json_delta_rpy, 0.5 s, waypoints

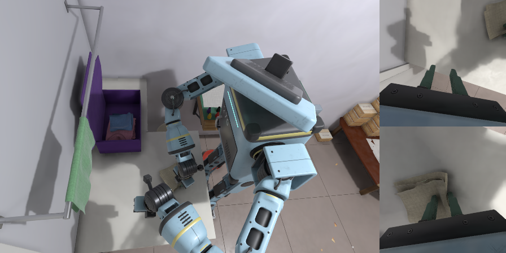R 265 98 13, 3 -6 -100, -49 87 -6, 26. L 446 267 210, 25 -8 -96, -97 0 -26, 36. Base. Camera 419 498 1139, -18 -54 -82, -98 12 13

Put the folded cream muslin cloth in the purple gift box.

{"right": {"position": {"x": 3.3, "y": -4.9, "z": -0.9}, "grip": 0.17}, "left": {"position": {"x": 0.1, "y": -0.2, "z": 0.3}, "rotation": {"roll": 0.0, "pitch": 0.0, "yaw": 0.1}}, "base": {"forward": 0.1, "left": -0.1, "turn_left": 0.0}}
